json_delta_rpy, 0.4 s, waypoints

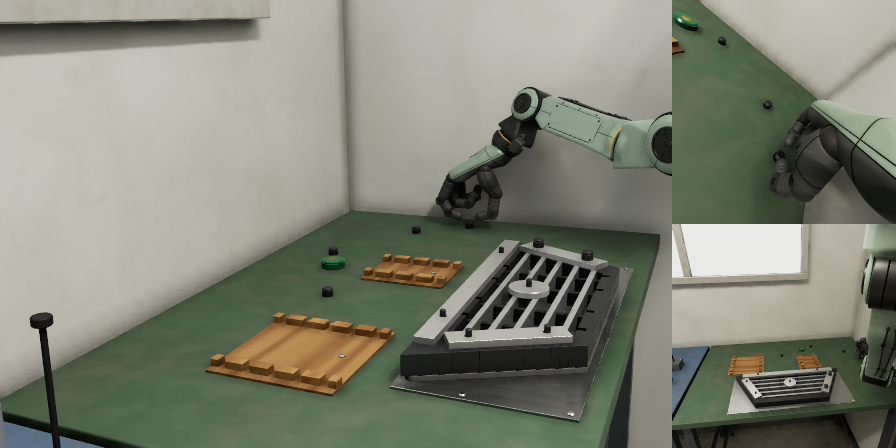R 619 -375 14, 0 0 -100, 99 -13 0, 14, tips 23 33 129, 23 79 131, 8 52 90, -13 48 80. Base. Camera 387 1175 417, 31 -92 -25, -95 -31 -4

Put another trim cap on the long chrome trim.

{"arm": {"position": {"x": -0.5, "y": -0.2, "z": -15.1}, "rotation": {"roll": -0.1, "pitch": 0.1, "yaw": 0.1}, "grip": 0.10, "thumb": {"thumb_x": 0.0, "thumb_y": 2.0, "thumb_z": 0.0}, "index": {"index_x": 0.5, "index_y": -3.5, "index_z": 0.0}, "middle": {"middle_x": 0.0, "middle_y": 0.1, "middle_z": -0.7}, "ring": {"ring_x": 0.0, "ring_y": 0.0, "ring_z": 0.1}}}
